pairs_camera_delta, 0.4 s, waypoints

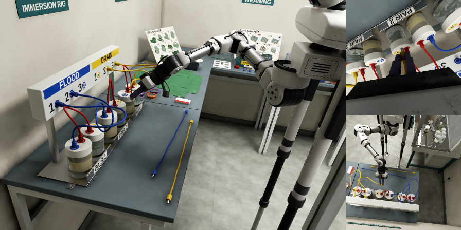R -172 -87 1118, -76 54 37, -27 25 -93, 14. Camera 668, 8 -87 -48

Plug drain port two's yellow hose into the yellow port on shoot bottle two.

position x=-67 y=-14 z=+38 rotation rx=+14.2 ry=-5.5 rz=+6.0 grip=-14
